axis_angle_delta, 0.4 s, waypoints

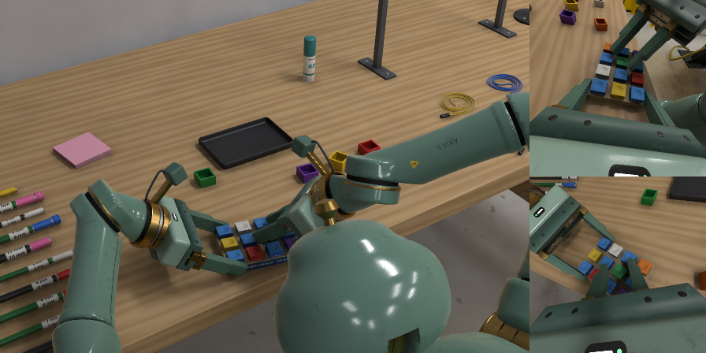R 623 -234 38, 69 25 -67, 32 -95 -2, 34. L 651 -177 15, -38 -76 -53, -90 44 0, 88. Camera -28 418 804, 57 -57 -59, -70 -71 1

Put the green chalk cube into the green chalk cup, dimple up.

right position: 0.0 0.0 -0.4
left position: -0.1 0.0 -0.1; rotation: 0.55 0.70 -0.46 0.4; gripper: 8.6
